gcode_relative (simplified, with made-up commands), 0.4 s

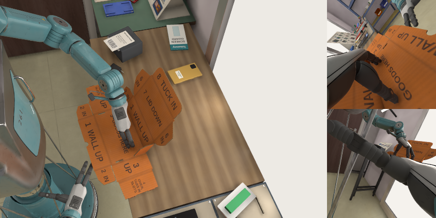R 206 -116 718, 5 63 -77, 62 59 53, 96, tips 122 2 32, 27 144 97, 4 153 102. L 420 6 814, 14 -1 -99, -5 100 -2, 96, tips 15 13 123, 21 -104 125, 4 -107 125. Base. Camera 330 -554 1883, 21 49 -84, 95 -29 6

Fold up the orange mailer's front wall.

T1 G91 G1 X10.3 Y8.4 Z-2.1 A-0.3 B-0.7 C-0.1 S96.0
T2 G91 G1 X0.0 Y-0.2 Z-7.1
T2 M100 (index) 0.0 -1.2 -0.4
